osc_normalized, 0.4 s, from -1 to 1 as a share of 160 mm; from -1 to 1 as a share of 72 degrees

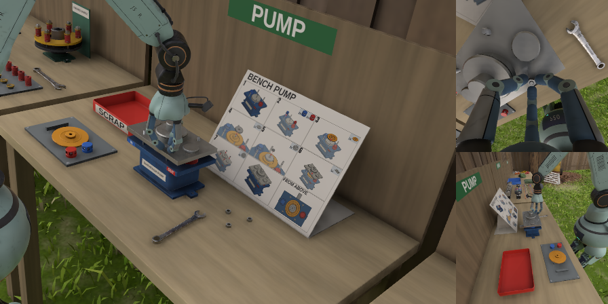R 399 -134 142, 7 5 -100, -93 -36 -8, 14, tips 0 -16 147, 13 7 146, -13 8 147. Base. Camera -324 -1022 758, 64 60 -48, 73 -68 12

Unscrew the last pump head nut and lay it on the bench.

[0.000, 0.000, -0.003, 0.000, 0.000, 0.005, 0.92, 0.000, 0.037, 0.000, -0.027, -0.012, 0.003, 0.027, -0.018, -0.001, 0.000, 0.000, 0.000]
